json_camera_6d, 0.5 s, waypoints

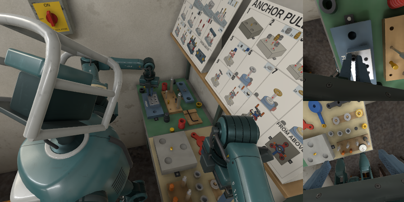R 167 209 472, 3 72 69, 16 68 -72, 110. L -9 -46 1077, 3 72 69, 98 13 -18, 11. Base. Camera 1605, -3 -72 -69
{"right": {"position": [0.167, 0.209, 0.472], "rotation": [0.987, -0.132, 0.093, 0.158, 0.678, -0.717], "gripper": 0.110}, "left": {"position": [-0.009, -0.046, 1.077], "rotation": [0.219, -0.676, 0.703, 0.975, 0.133, -0.176], "gripper": 0.011}, "base": [0.000, 0.000, 0.000]}

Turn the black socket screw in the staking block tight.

{"right": {"position": [0.167, 0.209, 0.473], "rotation": [0.987, -0.133, 0.093, 0.159, 0.678, -0.718], "gripper": 0.110}, "left": {"position": [-0.009, -0.046, 1.077], "rotation": [0.975, -0.170, 0.139, 0.218, 0.667, -0.712], "gripper": 0.000}, "base": [0.000, 0.000, 0.000]}
